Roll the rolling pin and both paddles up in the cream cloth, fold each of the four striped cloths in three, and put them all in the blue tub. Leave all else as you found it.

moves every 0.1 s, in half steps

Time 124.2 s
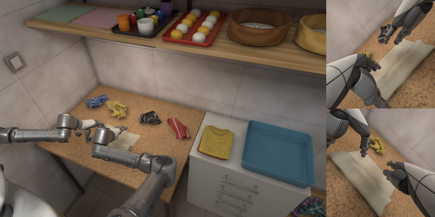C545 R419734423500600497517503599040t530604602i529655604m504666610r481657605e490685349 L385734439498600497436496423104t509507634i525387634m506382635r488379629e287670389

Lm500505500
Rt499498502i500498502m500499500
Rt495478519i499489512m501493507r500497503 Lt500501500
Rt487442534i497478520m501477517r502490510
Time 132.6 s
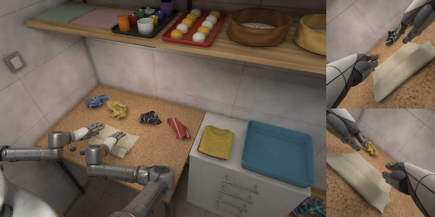C545 R416738415505598518527481594037t530601605i528648612m505660616r481653609e487695344 L380738431511598517446520418038t530395601i528348609m505335610r481344605e277682374

Rt501505495i501506492m500506494
R501500497m500504495
R501504497503500498500 L501504497502500499500
R501510497506500499500m500501499 L502510499503500498500
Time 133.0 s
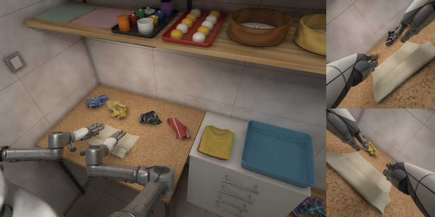C545 R416739415506598520527479594038t530604602i529652609m505665610r481656606e487695343 L380739431511598517446521418038t530395601i528348609m505334610r481344605e277682374

R502518499508500498500e498506497 L502518499507500496500
R502526499510500497500e497508495 L503524498509500492500
R501530502512500498500e495512491 L503530498509498492500
R500532500514500497500e494516490 L503530501510498494500
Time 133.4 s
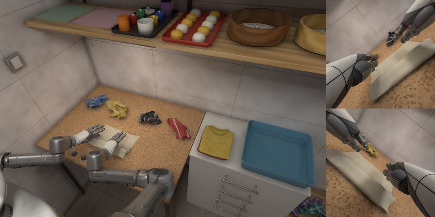C545 R416743415507596526527473593038t530604601i529652609m505666610r481656606e487697342 L381744431515596522447527419038t530395601i528348609m505334610r481343605e278689369

R503530501514500497500 L503530501512500493500
R503530501512500498500 L502530499512500493500
R502530499511500496500 L502530499509500492500
R502530499511500496500 L503528501510500494500
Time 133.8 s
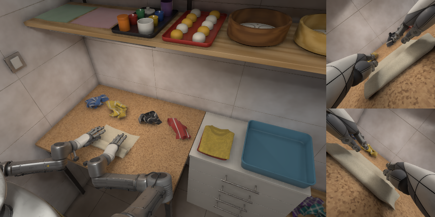C545 R416751416511593535526463589038t530604601i529652609m505666610r481656606e485701340 L381751433520593530449536422038t530395601i528348609m505334610r481343605e279698361

R500522500510500497500 L503522501509500495500
R500514500508500498500 L502516499507500496500
R502508499504500500500
hold
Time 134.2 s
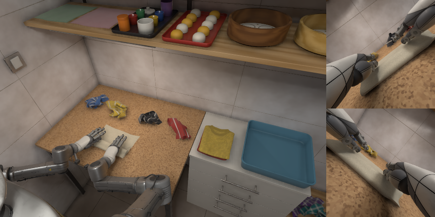C545 R416754417511591540525459588038t530604601i529652609m505666610r481656606e484703338 L382754433522591534450540423038t530395601i528348609m505334610r481343605e281704356

hold
L502498496
hold
L501498497
hold
R502500499 L500500500
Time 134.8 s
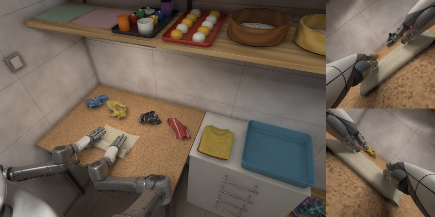C545 R416754417511591539525459588038t530604601i529652609m505666610r481656606e484703338 L382754433522591534450540423038t530395601i528348609m505334610r481343605e281704356

R502504499 L502502499
R503506501 L503504501
R501506502 L503502501
R502502503 L501502502
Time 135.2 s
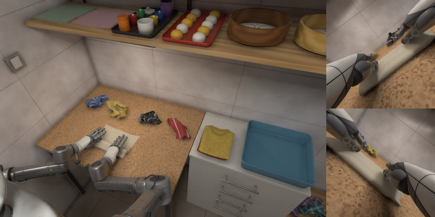C545 R417755418511591539525459588038t530604601i529652609m505666610r481656606e483703338 L382755433522591534450540423038t530395601i528348609m505334610r481343605e282704356

L501504502
R503500501 L503506501
L502504499
R502502499 L501504497
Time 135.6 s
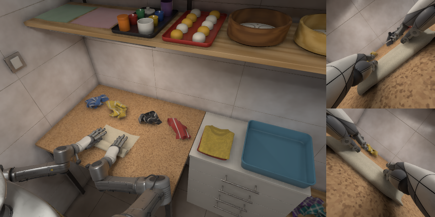C545 R417756418511591539525459588038t530605601i529652609m505666610r481656606e483703338 L382756434522591534450540423037t531394600i528348609m505334610r481343605e282705356

R501502497 L501504497
R501502497 L501504497t499502502
R501502497 L501504497t499503503
Lt499504504
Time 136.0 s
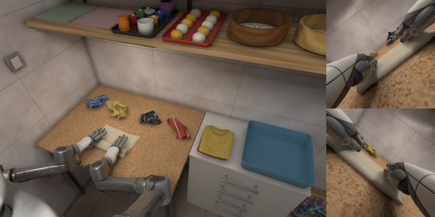C545 R417756418511591540525459588037t531606600i529652609m505666610r481656606e483704338 L382757434523591534450541423035t531393597i528348609m505334610r481343605e283706355

Lt499505506
Rt499498503
Lt498506507
R503500501t499497503 L502502499t498506508
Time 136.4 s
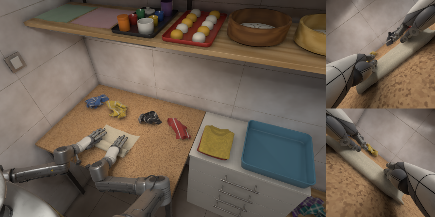C545 R417756418511591540525459587037t531606599i529652609m505666610r481656606e483704338 L382757434523591534450541424036t531393598i528348609m505334610r481343605e283706355

R505502504t500499500 L502502503
R505502509t500500499 L504504507t498507508
R505500509t499498503 L505504509t498507508
R505500509t499497504 L505504509t498508509
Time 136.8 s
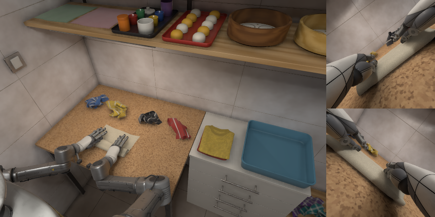C545 R418757420511591539525459588037t531606599i529652609m505666610r481656606e483703338 L383757435523591534450541424036t531394598i528348609m505334610r481343605e284706356

R507500508t499496504 L505504509
R507502508 L505504509t498508509
R505502509 L505504509
R505502509t499496504 L505506509t498508509
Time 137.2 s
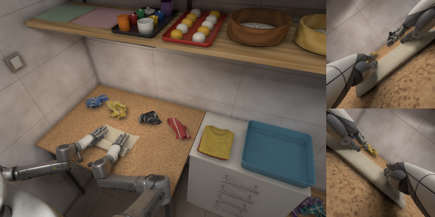C545 R419757422511591540525459587037t531606598i529652609m505666610r481656606e483703339 L384756438523591534450541424038t531395600i528348609m505334610r481343605e285706358

R505502509t499495506 L505506509
R508504509 L505506509
R508504509 L505504509
R508504509t499495506 L503506510
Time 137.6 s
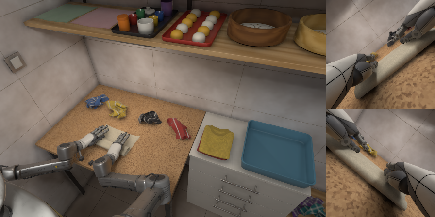C545 R419756424511591540525458587037t531606598i529652609m505666610r481656606e483702339 L385756439523591534450541424039t530396602i528348609m505334610r481343605e286706360

R507504508 L503506510
R507504508t499495507 L505504509t498506506
R507504508 L505504509
R507504508 L503504510
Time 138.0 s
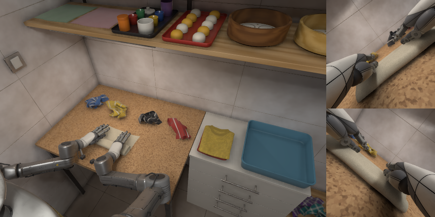C545 R421757426511591540525459588038t530605601i529652609m505666610r481656606e483702340 L386756442523591534450541424039t530396602i528348608m505334610r481343605e287706362

R507502508t499495505 L502504508
R505500509 L504504507t498507507
R505502509 L505504509
R505504509t499497504 L505506509
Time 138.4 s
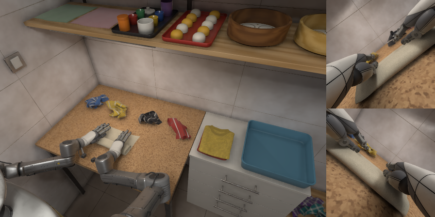C545 R422756428511591540525459588039t530604602i529652609m505666610r481656606e483701340 L387756444523591534450541424040t530398603i528348608m505334610r481343605e289706363

R507504508t499497504 L503506510
R507504508 L503506510t500500501
R505502509 L505504509t500499500
R505502509 L505502509t500499499
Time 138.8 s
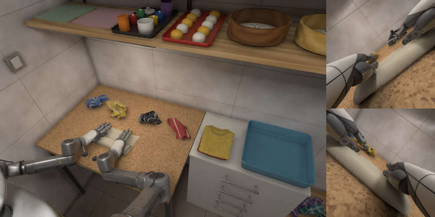C545 R423757430511591539525459588040t530603604i529652609m505666610r481656606e483701340 L388757446522592533450540423040t530397603i528348608m505334610r481343605e290706365

R505502509t500499501 L505500509t500499498
R507500508 L505500509t500499498
R507500508 L506502506t500499498
R505502509t500500501 L506504506t500499498
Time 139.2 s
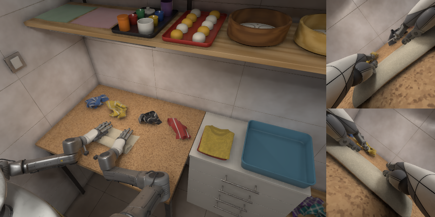C545 R424757433511591539525459588040t530603603i529652609m505666610r481656606e482701341 L389757448522591534450540423037t531395599i528348608m505334610r481343605e291707366

R504502507 L505504509t500498498
R504502507t500501499 L505504509
R505500509t501502498 L505502509t500499500
R504498507t501504496 L506500506t501498498
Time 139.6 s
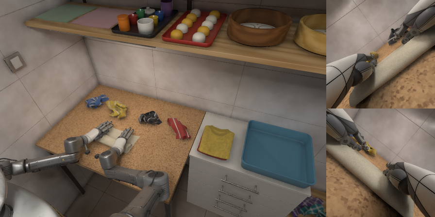C545 R425758435511591539525459588039t530603602i529652609m505666610r481656606e482701341 L390758450522592533450540423035t531392597i528348608m505334610r481343605e293707367

Rt500501499 Lt500501501
Lt499502503
Lt499504505
Lt499503505
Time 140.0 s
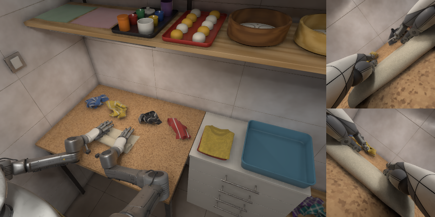C545 R425758435511591539525459588038t530605601i529652609m505666610r481656606e482700341 L390758451522592534450540423036t531394599i528348608m505334610r481343605e294707367

hold
hold
Lt501498498
L501498497t500499499
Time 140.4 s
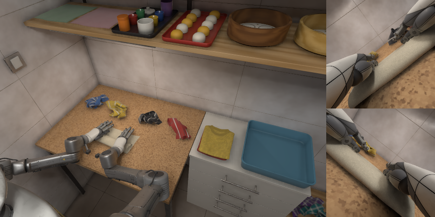C545 R425758435511591539525459588038t530604601i529652609m505666610r481656606e482700341 L390758451522591534450540423037t531395600i528348608m505334610r481343605e294707367

R501494497 L501494497t500500501
R501486497 L501486497t500501501
R501478497 L501478497
R500474496 L500474496
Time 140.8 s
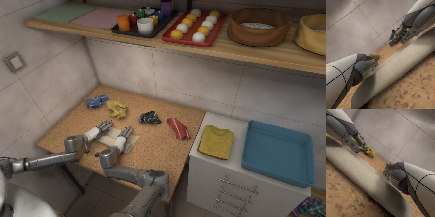C545 R425755435511591539525459588038t530604601i529652609m505666610r481656606e482700342 L390756451522591534450540423038t531395601i528348608m505334610r481343605e293706368

R500476491 L498474492
R498480488 L495478487
R492484474e507496501 L491484475
R484490459 L485488461
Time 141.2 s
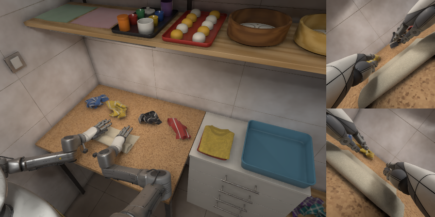C545 R424752433511591539525459588038t530604601i529652609m505666610r481656606e484699342 L389752448522591534450540423038t530395601i528348608m505334610r481343605e290704368

R482494455 L481494458502500499500
R486500467 L487498468
R495506482 L495506482
R499514494 L501514493
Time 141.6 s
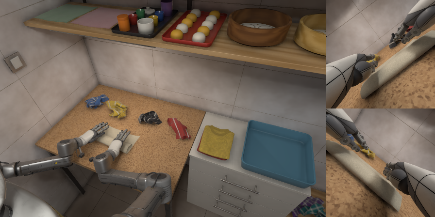C545 R421752426511591540525459588038t530604601i529652609m505666610r481656606e484701340 L386752442523591534450541424038t530395601i528348608m505334610r481343605e286705362

R501516497 L501518497
R501516497 L499516498
R500510496 L500510496
hold
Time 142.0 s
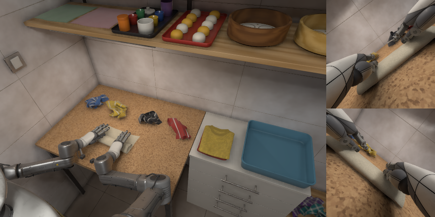C545 R421755426511591539525459588038t530604601i529652609m505666610r481656606e483703339 L386756442523591534450541424038t530395601i528348608m505334610r481343605e287707361

hold
R502498499
hold
hold
hold
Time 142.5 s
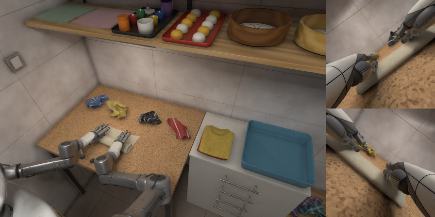C545 R421756426511591539525459588038t530604601i529652609m505666610r481656606e483703339 L386756442523591534450541424038t530395601i528348608m505334610r481343605e287707360

R501502497 L501502497
R501504497 L501506497
R502504499 L502510499
L500510500
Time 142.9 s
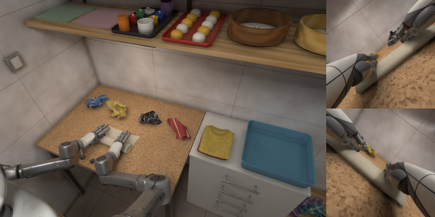C545 R421756426511591540525459588037t531606600i529652609m505666610r481656606e483703338 L386757442523591534450541424036t531394599i528348608m505334610r481343605e288708360

L500508500t499503504
R503500501 L500504500
R502502503t499498502 L501504502t498506507
R502502503 L502504503t499504505
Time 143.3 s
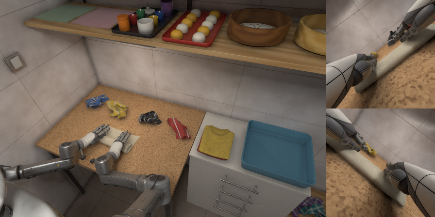C545 R421756426511591540525459588037t531606599i529652609m505666610r481656606e483703339 L386757442523591535450542424034t531392597i528348608m505334610r481343605e288709360

R504502502t499497503 L502504503t498507508
R504500502t499496504 L502504503t498508509
R503500505t499497504 L503504505t498508510
R503500505t499496505 L503506505t498509511
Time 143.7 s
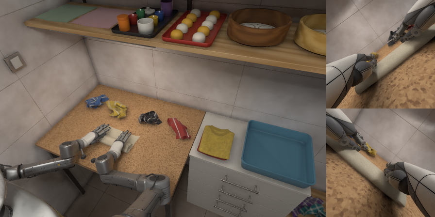C545 R422756428511591540525459587037t531606599i529652609m505666610r481656606e483703339 L387757443523591535450542424035t531392597i528348608m505334610r481343605e289709360

R504502507t499496505 L504508507t497509511
R506502506t499497504 L504508507t497510511
R507502508t499497503 L504506507t497510511
R507504508t499497504 L505506509
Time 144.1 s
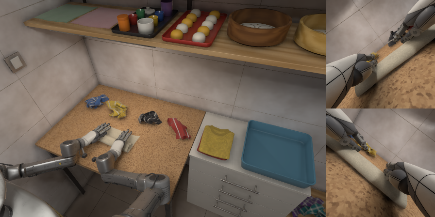C545 R422757429511591540525459587037t531605600i529652609m505666610r481656606e483703339 L387757445524591535450542424036t531393598i528348608m505334610r481343605e290709362

R506504510t499496505 L504506511t497511512
R506504510t499496505 L504506511
R506502510t499496505 L504508511
R507502512 L504508511
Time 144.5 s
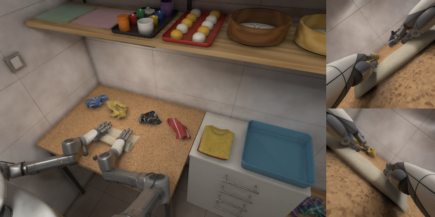C545 R423757432511591540525459587038t531605600i529652609m505666610r481656606e482702340 L389756448523591535450542424038t530396601i528348608m505334610r481343605e292708364

R507502512t499496505 L504506511
R507502512t499495505 L505504513
R508502514 L505506513
R508502514t499496505 L505506513t498507507
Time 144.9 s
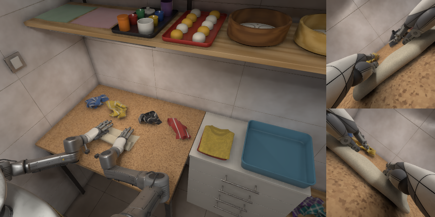C545 R425757435511591539525459588040t530603603i529652609m505666610r481656606e482701340 L390756451523591534450542424040t530398603i528348608m505334610r481343605e293708366

R508500514 L507506512t498506506
R509500516t500498502 L506504515
R510502517 L507506517t498506506
R510504517t500498502 L508506518
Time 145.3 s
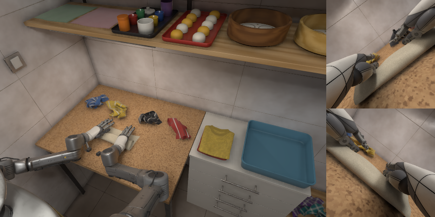C545 R426757438511591539525459588039t530604602i529652609m505666610r481656606e481701341 L391756454523591534450541424041t530399604i528348608m505334610r481343605e296708369

R510504517 L508504518t499503503
R510502517t500498502 L508504518
R510502517 L508504518t499504504
R511502519t500499501 L511504519t500501502
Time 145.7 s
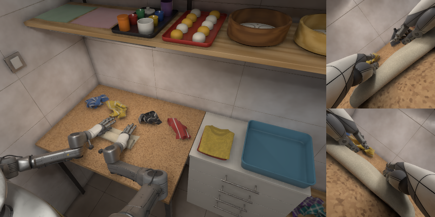C545 R428757442511591539525459588039t530603602i529652609m505666610r481656606e480700342 L393757458523591534450541424042t529399605i528348608m505334610r481343605e298708372

R511502519 L511504519t499502503
R511502519 L511502519t500499499
R507502512 L507500512t500498498
Rt500499501 Lt501496495
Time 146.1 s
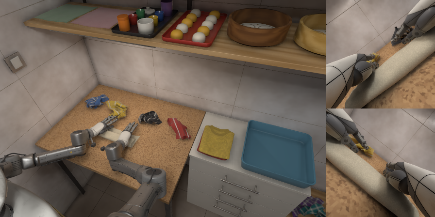C545 R430758446511591539525459588039t530604602i529652609m505666610r481656606e479699344 L395758462523591534450541424042t529400606i528348608m505334610r481343605e302708374

R501500497 Lt501496496
Rt500500501
hold
Lt500499499
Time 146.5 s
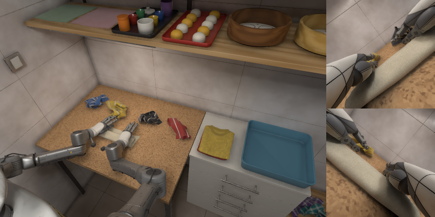C545 R430758446511591539525459588040t530603603i529652609m505666610r481656606e479699343 L395758462523591534450541424039t530396602i528348608m505334610r481343605e302708374

Rt500501499 Li501497496
R501496497
L501496497
R501490497t500501499 L501490497
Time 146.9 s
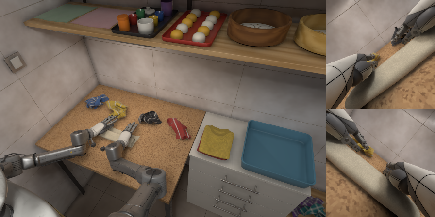C545 R430758446511591539525459588039t530604602i529652609m505666610r481656606e479699343 L395758462523591534450541424038t530395601i529348608m505334610r481343605e302708374

R501482497 L501482497
R501474497 L500474496
R500472496 L499472494
R499476489 L497476490
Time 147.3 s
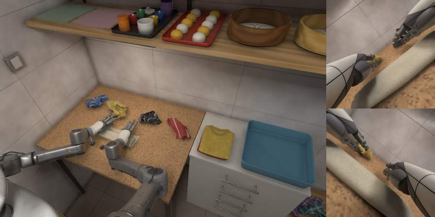C545 R430754446511591540525459588038t530605601i529652608m505666610r481656606e481698344 L395754462523591534450541424038t530395601i529348608m505334610r481343605e300706375

R494484481502500499500e507496501 L495482482503500501500
R485492465503500498500e508504493 L486490467504500500500
R479496455506500499500e505512488 L482494453505500497500
R482500460 L484498459
